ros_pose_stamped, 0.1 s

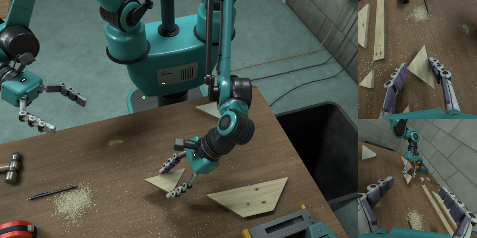R 448 -373 240, 63 71 -31, 77 -54 34, 116. L 607 -172 65, 1 -64 -77, -100 -1 0, 60. Camera 907 -234 803, -55 16 -82, 28 96 0
right_pose: {position: {x: 0.4483, y: -0.3728, z: 0.2400}, orientation: {x: -0.664, y: -0.461, z: -0.572, w: 0.140}}
right_gripper: {position: 0.1160}
left_pose: {position: {x: 0.6074, y: -0.1723, z: 0.0654}, orientation: {x: 0.669, y: -0.662, z: 0.240, w: 0.238}}
left_gripper: {position: 0.0603}

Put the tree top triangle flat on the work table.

right_pose: {position: {x: 0.4483, y: -0.3725, z: 0.2401}, orientation: {x: -0.663, y: -0.461, z: -0.573, w: 0.140}}
left_pose: {position: {x: 0.6200, y: -0.1934, z: 0.0425}, orientation: {x: 0.669, y: -0.661, z: 0.244, w: 0.238}}
left_gripper: {position: 0.0505}
